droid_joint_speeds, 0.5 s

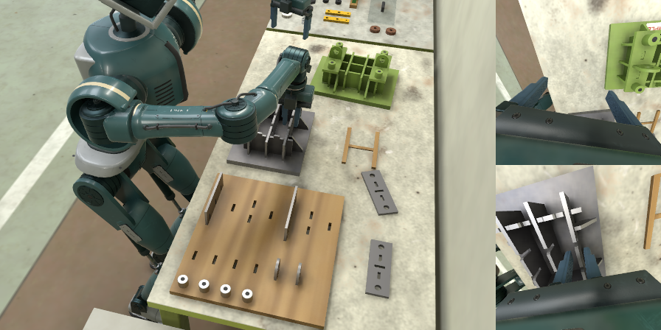R joints 96 -4 -94 76 -83 87 -11, 435 100 926, 0 0 -100, 100 0 0, 22. L joints 0 115 2 108 -66 84 -94, 360 440 1019, -1 1 -100, 93 -36 -1, 110. Torso joints 344. Base. Camera 589 -1012 1875, -17 68 -71, 97 25 0

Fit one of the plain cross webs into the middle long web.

[0.16, 0.50, 0.14, 0.69, 0.14, 0.13, 0.20, 0.77, 0.00, 0.00, 0.00, 0.00, 0.00, 0.00, 0.00, 0.00, 0.000, 0.000, 0.000, 0.000]
